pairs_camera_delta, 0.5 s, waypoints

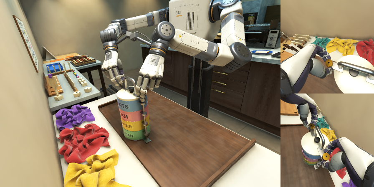R -85 -57 681, 37 86 36, -22 45 -86, 28, tips 15 26 124, 24 69 126, 7 69 126, -10 42 57, -22 41 52. L 9 -7 553, -17 86 49, 25 -44 86, 24, tips 14 -28 124, 24 -68 125, 6 -66 125, -10 -42 56, -22 -42 51. Base. Camera 488, -10 -90 -43

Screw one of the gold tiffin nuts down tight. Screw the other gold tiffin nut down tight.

R: position x=+0 y=+0 z=+0 rotation rx=-1.6 ry=-9.3 rz=-4.5 grip=-1 thumb thumb_x=+0 thumb_y=-1 thumb_z=+0 index index_x=+0 index_y=-1 index_z=+0 middle middle_x=+0 middle_y=-1 middle_z=+0 ring ring_x=+1 ring_y=-2 ring_z=+7 little little_x=+1 little_y=-2 little_z=+6 | L: position x=+0 y=+1 z=+1 rotation rx=-0.9 ry=-10.8 rz=-5.6 grip=+1 thumb thumb_x=+0 thumb_y=-1 thumb_z=+0 index index_x=+0 index_y=+1 index_z=+0 middle middle_x=+0 middle_y=+1 middle_z=+0 ring ring_x=+0 ring_y=+0 ring_z=+0 little little_x=+0 little_y=+0 little_z=+0 | base forward=+0 left=+0 turn_left=+0.0
